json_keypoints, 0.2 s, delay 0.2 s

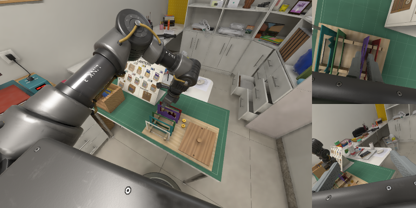R 413 -439 383, 83 56 -7, 54 -83 -15, 110. L 540 104 151, 6 32 -95, 98 -19 0, 14. Base. Head 18 49. Camera 123 23 644, 62 20 -76, 31 -95 0
{"right": {"points": [313.4, -505.4, 391.4, 377.6, -385.0, 392.7, 448.1, -492.6, 373.5]}, "left": {"points": [532.4, 65.2, 264.0, 556.3, 100.5, 150.6, 523.0, 107.0, 150.7]}, "base": [0.0, 0.0, 0.000], "head": [0.317, 0.861]}

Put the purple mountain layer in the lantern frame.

{"right": {"points": [313.8, -505.0, 391.4, 378.1, -384.6, 392.6, 448.5, -492.2, 373.5]}, "left": {"points": [532.5, 65.7, 236.6, 558.2, 100.5, 123.2, 521.3, 107.8, 123.2]}, "head": [0.316, 0.861]}
